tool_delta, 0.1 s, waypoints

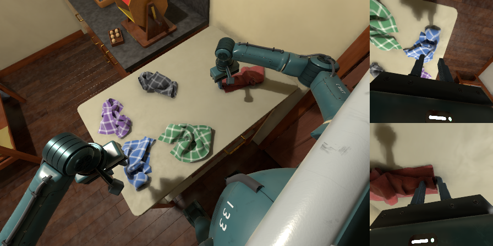R 122 658 510, 9 99 4, -91 10 -39, 30. L -247 491 103, -6 99 8, -83 0 -56, 35. Base. Camera 1505, -8 90 43, 100 9 0

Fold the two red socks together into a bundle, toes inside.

R500500503500500500500 L500499500500501501500 B500501500
